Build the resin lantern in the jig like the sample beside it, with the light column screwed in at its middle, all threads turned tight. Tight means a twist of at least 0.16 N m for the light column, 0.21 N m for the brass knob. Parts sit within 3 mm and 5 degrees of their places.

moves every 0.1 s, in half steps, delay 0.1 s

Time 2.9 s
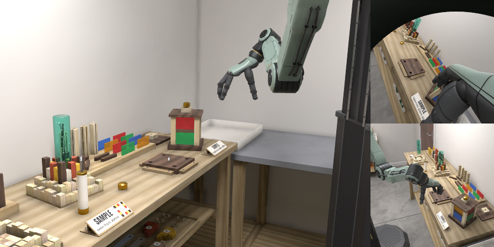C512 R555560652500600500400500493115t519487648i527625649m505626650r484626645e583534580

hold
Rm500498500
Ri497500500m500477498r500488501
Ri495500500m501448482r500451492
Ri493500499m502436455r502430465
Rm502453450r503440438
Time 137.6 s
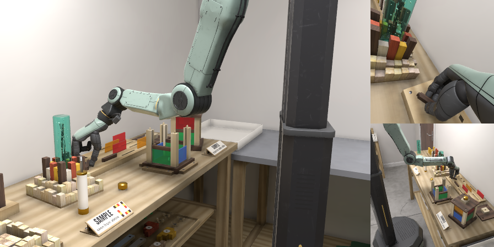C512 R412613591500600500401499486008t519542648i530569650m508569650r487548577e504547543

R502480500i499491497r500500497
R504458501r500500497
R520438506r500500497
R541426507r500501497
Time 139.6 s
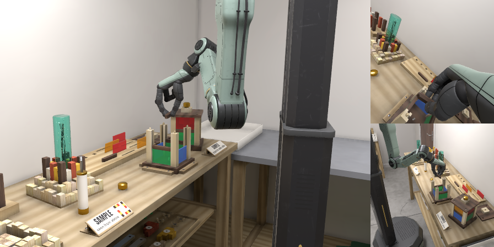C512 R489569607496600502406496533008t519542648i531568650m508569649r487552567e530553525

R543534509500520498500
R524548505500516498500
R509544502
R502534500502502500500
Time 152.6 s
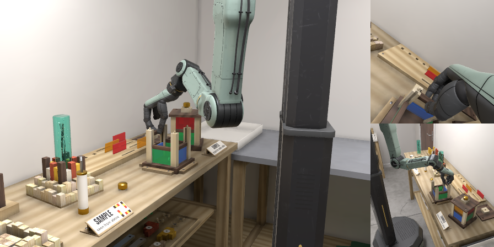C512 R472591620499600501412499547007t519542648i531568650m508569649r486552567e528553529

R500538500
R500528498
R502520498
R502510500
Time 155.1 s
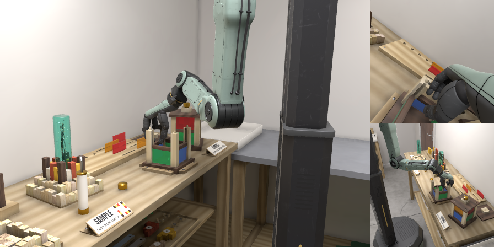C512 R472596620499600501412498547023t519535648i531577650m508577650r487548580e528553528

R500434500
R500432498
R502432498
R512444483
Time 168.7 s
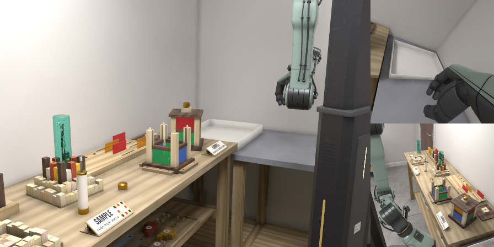C512 R617573709500600501457499590022t519535648i531577650m508577650r487548580e606553612

R460442487502494502500t501505499i499497499m500497499r500500499
R433446476500494502500t500500501i500498500m500499500r500499500
R415462468500492502500i501500500r500499500
R404478465502492502500t500504499i500497499m500497499r500500499
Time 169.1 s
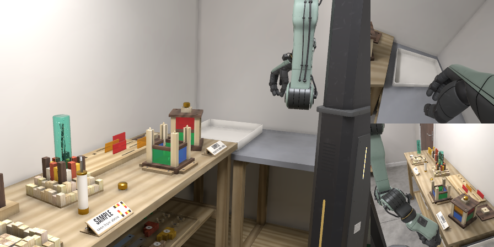C512 R604562704499600502453498588019t520536649i531574650m508575650r487548580e605553610

R397488464503492503500t500502500i500499500m500499500r500501500
R399492464503490503500t500505499i499498500m500499500
R404496465503490503500t500508498i499497499m500498499r500501498
R407496468503490503500t499499500i500501500m500501500r500500501
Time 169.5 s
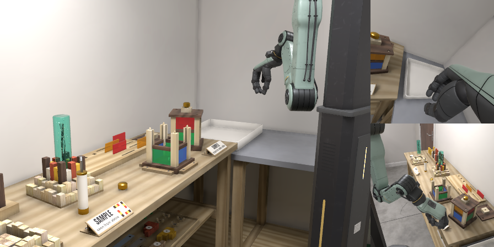C512 R582560696498600505447495585011t520542648i530572649m508573649r487549579e605553600

R409498470503490503500m500501501r500500501
R411500469503490503500
R411502469501490504500t500498501
R411504469501490504500
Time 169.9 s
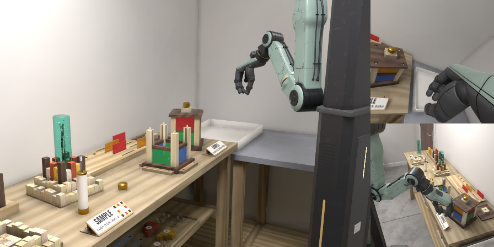C512 R561559689497600506441493581016t519539648i531573650m508574650r487549580e608553597

R411506469503490505500
R408506468503490505500
R408508466503490503500
R404510467503490503500
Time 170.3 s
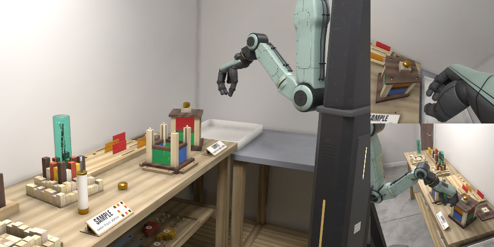C512 R541561682494600508436490576016t519539649i531574650m508574650r487549580e611553600

R400512465503488505500
R398514466501488506500
R398514466501488504500
R398516466503488503500
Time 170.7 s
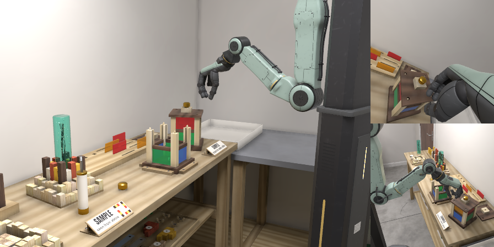C512 R519563674492599509430488570016t519539649i531574650m508574650r487549580e608553606

R398518466503488505500
R399520464501488506500
R402522465501488504500
R400524467503488503500
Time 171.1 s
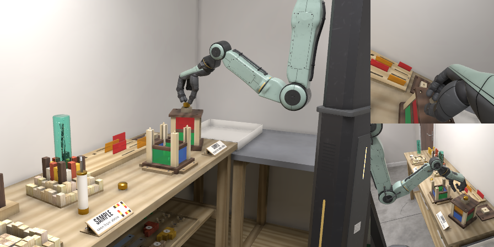C512 R496568665489599510424485563016t519539649i531574650m508574650r487549580e599553611

R400526467501488506500
R400528467501490506500
R402528465501490504500
R402530465503488503500
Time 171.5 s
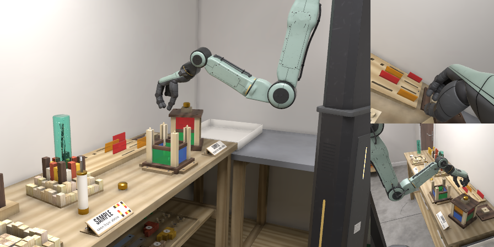C512 R474573657486598511420482557016t519539649i531574650m508574650r487549580e587552614

R402532467503490505500
R403534469501490506500
R403536469501490504500
R405540468501490504500
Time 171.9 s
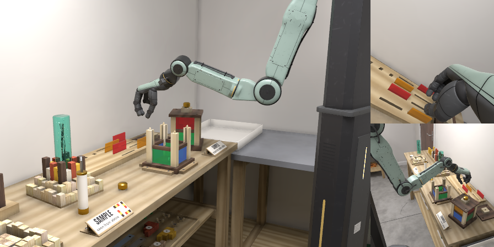C512 R452581650483598511416479550016t519539649i531574650m508574650r487549580e573548615

R409546470501492506500
R423562477501492506500
R440574481501492504500
R467568489501494504500
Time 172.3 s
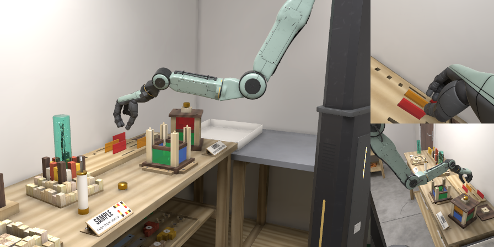C512 R435594643480597511413477544016t519539649i531574650m508574650r487549580e560543615

R487554497
R498532502
hold
hold
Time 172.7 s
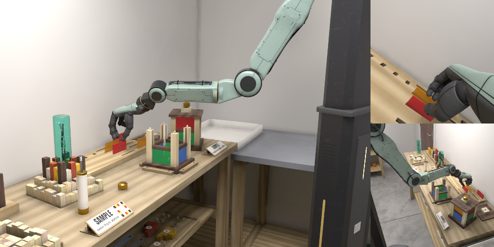C512 R433601643478597511413476543016t519539649i531574650m508574650r487549580e558542615

hold
R498512502500498500500
R498522502
R498524502
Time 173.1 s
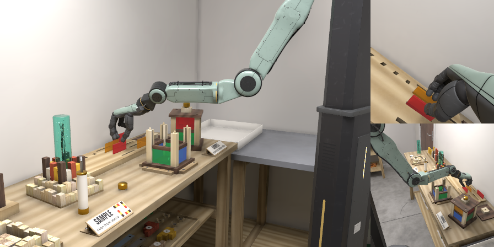C512 R433604643478597511413476542016t519539649i531574650m508574650r487549580e558542616

R498522500
R500520500
R500518500
R500510500
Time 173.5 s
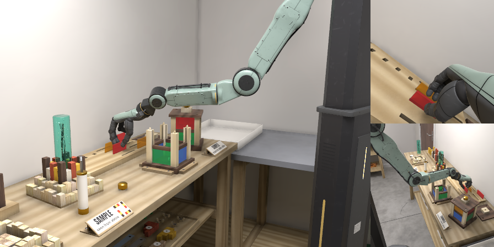C512 R432609643478597511413476542016t519539649i531574650m508574650r487549580e556541616

hold
hold
R502500500
hold
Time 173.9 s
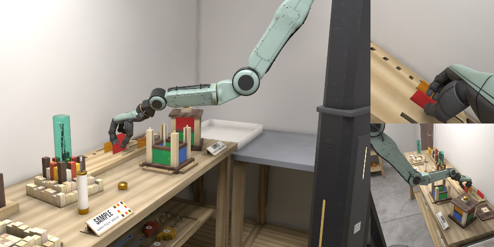C512 R433609643478597511413476542016t519539649i531574650m508574650r487549580e556541616

R502500500
hold
hold
hold
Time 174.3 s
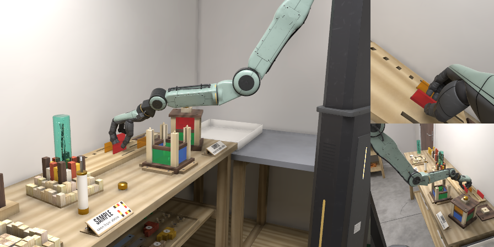C512 R433609643478597511413476542016t519539649i531574650m508574650r487549580e557541616

hold
hold
hold
hold
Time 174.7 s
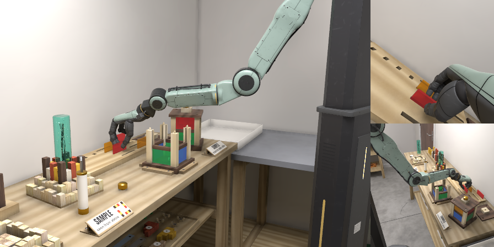C512 R433609643478597511413476542016t519539649i531574650m508574650r487549580e557541616

hold
hold
hold
hold
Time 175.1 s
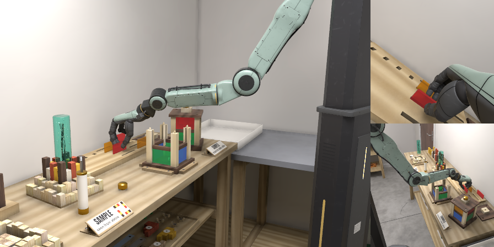C512 R433609643478597511413476542016t519539649i531574650m508574650r487549580e557541616

hold
hold
Rt500502500i500499500m500498500
Rt500506500i500496500m500494500
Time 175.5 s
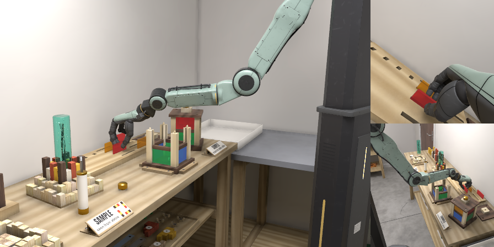C512 R433609643478597511413476542015t519539649i531574650m508574650r487549580e557541616

hold
Rt500506500i500496500m500494500
Rt500505499i500495500m500494499
Rt500500499m500499499
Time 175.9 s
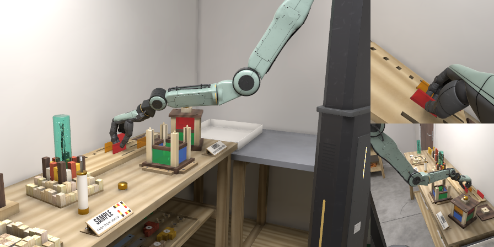C512 R433609643478597511413476542004t519544649i531569650m508567651r487549580e557541616

Ri500495500
Rt501505499i500499500m500497499
Rt501513497i499497499m500493498r500500497
Rt502520494i498495497m499491497r500500496
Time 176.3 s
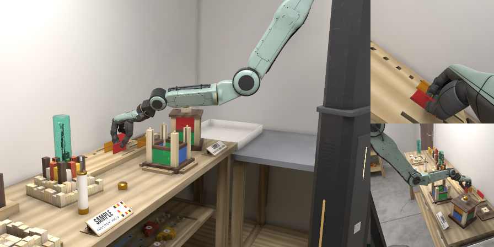C512 R433609643478597511413476542003t519545649i531567650m508566650r487549579e557541616

R500498498t502520493i498493496m499491495
R500484498i499492496m499490495r500500497
R500466500i499492497r500500497
R500448502500492500500t502518494r500500497
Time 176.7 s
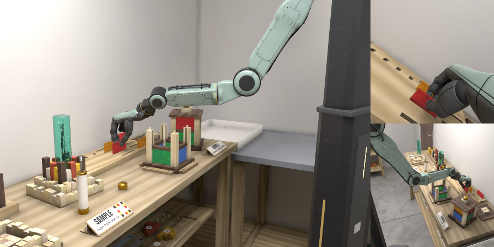C512 R433606643478597511413476542001t519546648i531566649m509566650r487549575e558542616

R502438502500480500500r500500497
R508432500500472498500r500501497
R514426499498466498500
R519428496498464498500r500501497
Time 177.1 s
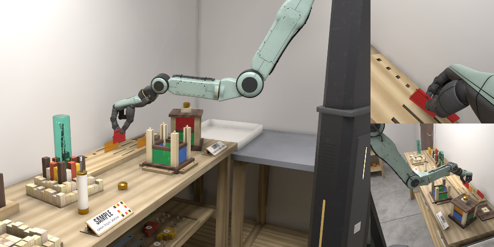C512 R434590643477597506406476524001t520546649i531566649m509566650r487550571e561543618

R527434494500462498500
R535442492500462498500r500501497
R541450491499464496500
R547458489499464496500
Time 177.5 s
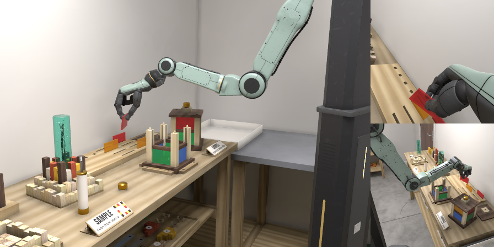C512 R442577640478597500403478497001t520546649i531566649m509566650r487551568e565545621

R551466488500464498500
R552474486500462498500
R554478486499462496500
R555478488499464496500
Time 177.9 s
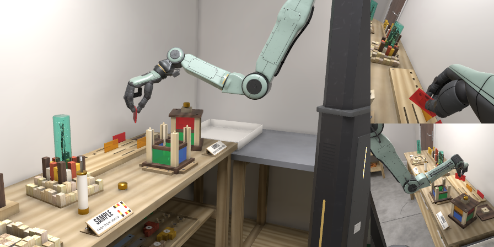C512 R454570637479598495407479469001t520546649i531566649m509566650r487551567e568546623

R554478486499464496500
R556478485499464496500
R557478487499464496500
R558478485499462496500
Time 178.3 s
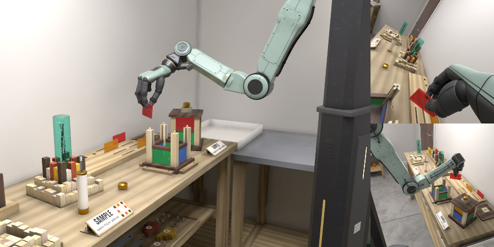C512 R466565634482598490419480445001t520546649i531566649m509566650r487551567e570546625

R558476485501462496500
R560478484501464496500
R564482483499464496500
R563496481499464496500
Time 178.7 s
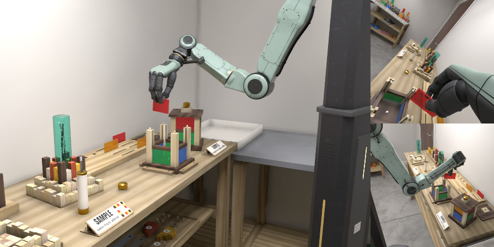C512 R480560630486598487438481424001t520546649i531566649m509566650r487551567e571546627

R560510482501468496500
R544532488501472496500
R527548494499476496500
R512548497499484496500
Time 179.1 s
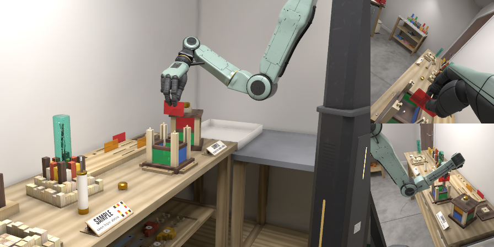C512 R490566627491598485456482412001t520546649i531566649m509566650r487551567e574547626

R502536500
R500520500
hold
hold
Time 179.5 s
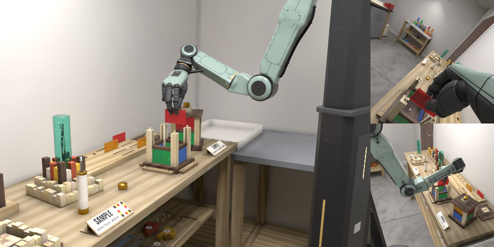C512 R490571627492598485458483411001t520546649i531566649m509566650r487551567e574547625

hold
hold
hold
hold
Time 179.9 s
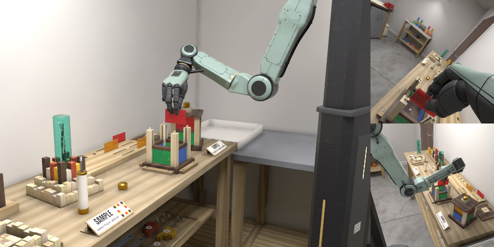C512 R490571627492599485458483411001t520546649i531566649m509566650r487551567e574547625

R498500500
hold
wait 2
Rt501518494i498493498m499489495r500501500
hold
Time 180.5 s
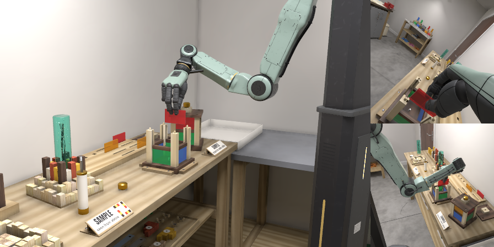C512 R490571627492599485458483411001t520546649i531567649m509566650r487551567e574547626

hold
R500502500502500500500
R500502500504498499500
R500502500504498499500
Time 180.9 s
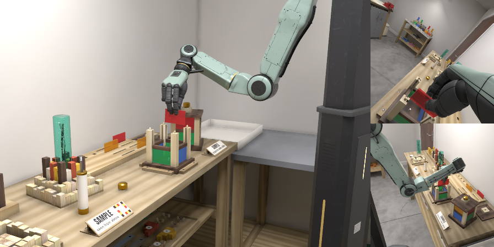C512 R490571627492599486458484411001t520546649i530567650m509565650r487552567e574547625

R500502500504498499500
R500504498504498499500
hold
R500502500502500500500
